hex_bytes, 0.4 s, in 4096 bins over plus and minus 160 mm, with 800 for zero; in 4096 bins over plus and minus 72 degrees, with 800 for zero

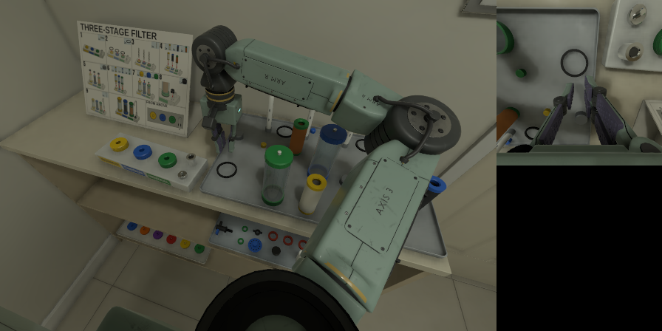R -61 406 429, 0 100 0, -95 0 30, 18. Base. Head 18 49. Camera 1327, 0 75 66, 100 0 0

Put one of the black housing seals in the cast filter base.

8027F9816800800800D8D800800800800800
